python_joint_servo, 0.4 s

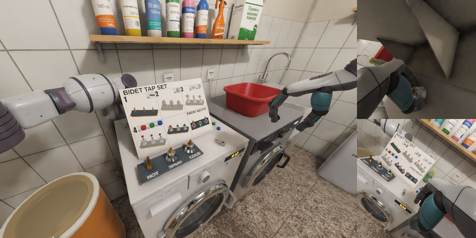R joints 152 94 -90 125 102 -75 4, 548 -418 202, 0 1 -100, 87 50 0, 47, tips 21 24 153, 30 91 155, 6 92 155. L joints 127 28 -94 65 125 -65 -80, 912 52 26, 23 -6 -97, 25 97 0, 46, tips 21 -25 153, 30 -91 155, 5 -91 154. Torso joints 291. Base. Head -8 31. Camera 264 -12 413, 85 -11 -52, -13 -99 0
right.servo_j([2.649, 1.634, -1.574, 2.173, 1.783, -1.311, 0.063])
right.gripper.move(0.047)
right.move_thumb(0.021, 0.024, 0.153)
right.move_index(0.030, 0.091, 0.155)
right.move_middle(0.006, 0.092, 0.155)
left.servo_j([2.225, 0.494, -1.635, 1.135, 2.185, -1.128, -1.403])
left.gripper.move(0.046)
left.move_thumb(0.021, -0.025, 0.153)
left.move_index(0.030, -0.091, 0.155)
left.move_middle(0.005, -0.091, 0.154)
torso.move(0.291)
base.move(0.000, 0.000, 0.000)
head.move(-0.133, 0.547)

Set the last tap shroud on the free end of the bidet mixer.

right.gripper.move(0.046)
right.move_thumb(0.021, 0.025, 0.153)
left.gripper.move(0.031)
left.move_thumb(0.021, -0.032, 0.153)
left.move_index(0.030, -0.081, 0.155)
left.move_middle(0.006, -0.084, 0.154)
head.move(-0.134, 0.546)
